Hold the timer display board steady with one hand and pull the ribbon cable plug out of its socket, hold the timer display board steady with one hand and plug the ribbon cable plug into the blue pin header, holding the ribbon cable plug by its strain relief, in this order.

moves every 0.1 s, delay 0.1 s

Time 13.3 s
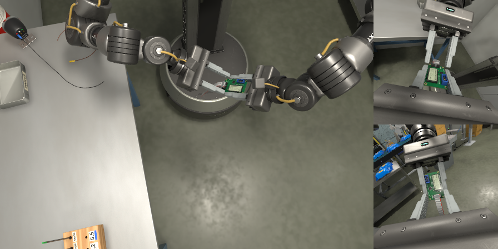C574 R523695332585549480469514406036e421695375 L526697331429563533531485594039e613641358

R498498500507496520494e506449444
R497498500507496520500e513449447
R497498500506497520497e517450452
R498498500506497517500e516453461
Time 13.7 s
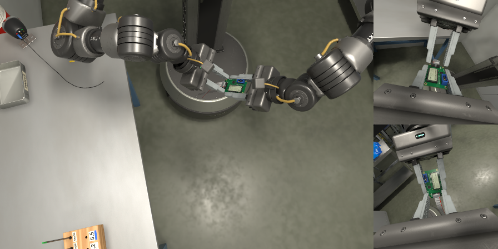C574 R522694332570571488469515406027e422676354 L526697331429563533531485594039e613641358

R498498500505498514500e512457470
R498499500503499508500
hold
hold
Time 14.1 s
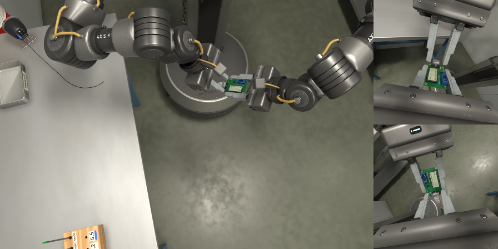C574 R521694331558581493469515406027e427661342 L526697331429563533531485594039e613641358

hold
hold
hold
R500499500500500500473
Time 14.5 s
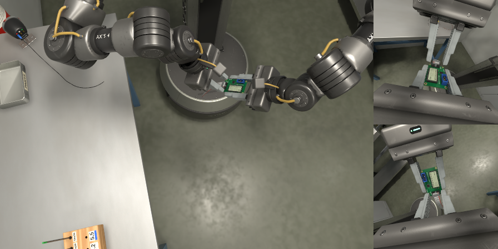C574 R521694331558581493469515406027e427661342 L526697331429563533531485594039e613641358

hold
hold
R500500501
hold
hold
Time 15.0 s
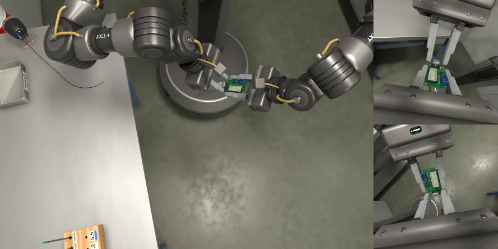C574 R521694331558581494469515406027e427661342 L526697331429563533531485594039e613641358

hold
hold
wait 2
R499498500e498492498
R497495501e494489498
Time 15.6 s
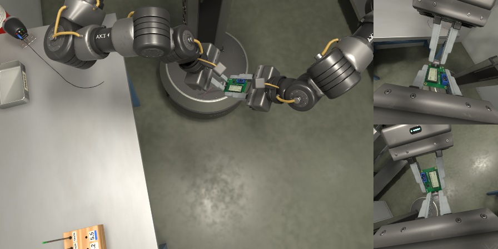C574 R521694331558581493469514406016e427661342 L526697331430563533531485594039e613641358

R496493501e492486498
R495492501e492487499
R494491501500499500500e492486499
R495493501e492489500
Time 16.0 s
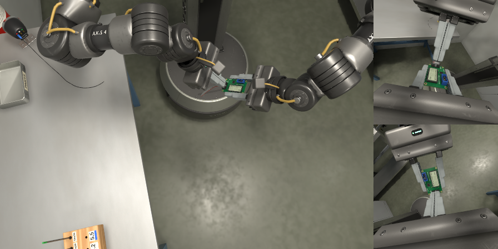C574 R520692332558581493469514406000e424656341 L526697331429563533531486594039e613641358

Re495493500
hold
hold
hold
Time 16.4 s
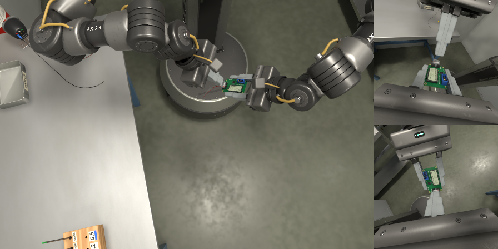C574 R518690332558581494470514406000e423653341 L526697331429563533531486594039e613641358

hold
hold
hold
hold
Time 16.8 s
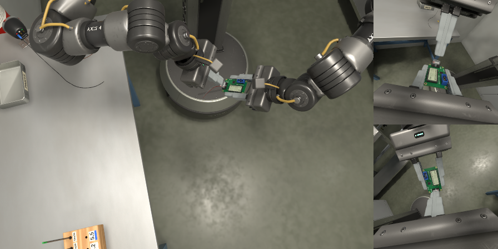C574 R518690332558581494470514406000e423653341 L526697331429563533531485594039e613641358

hold
hold
hold
hold
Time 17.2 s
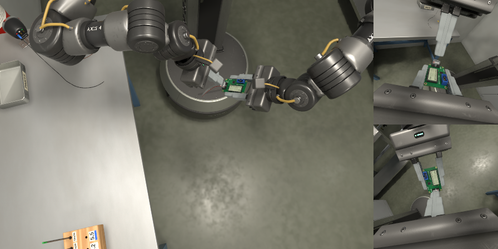C574 R518690332558581494470514406000e423653341 L526697331429563533531485594039e613641358

hold
hold
R500500500500500500527
hold
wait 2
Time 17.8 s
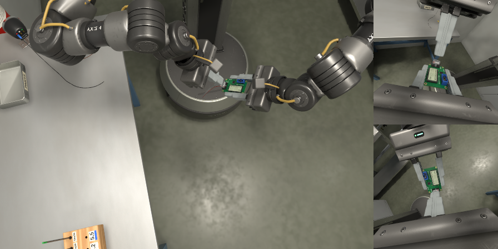C574 R518690332558581494470514406006e423653341 L526697331429563533531485594039e613641358

hold
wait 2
R502502500
R505506500e502500499
R507509500e504499498
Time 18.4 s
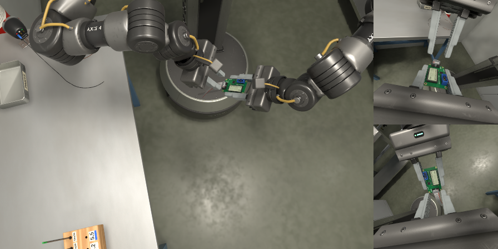C574 R518690332558581494470514406027e423653341 L526697331429563533531485594039e613641358

R508510499e503499498
R506508499e503501499
hold
hold
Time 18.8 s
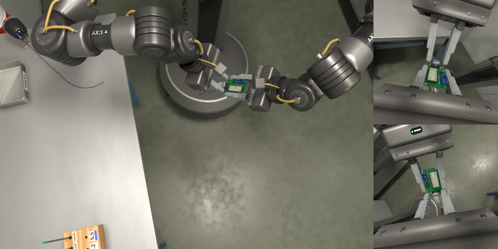C574 R521694331558582494470514406027e424653341 L526697331429563533531485594039e613641358

hold
R500500500
R500500500500500500496
Re499496499
R500500500
hold
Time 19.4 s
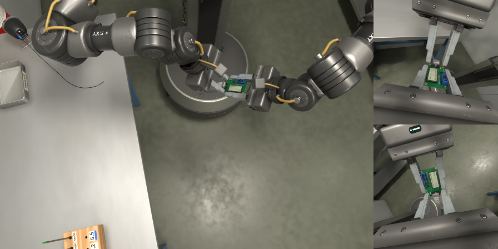C574 R521694331558581494470514406025e424653341 L526697331429563533531485594039e613641358

hold
R500500500500500500477
hold
hold
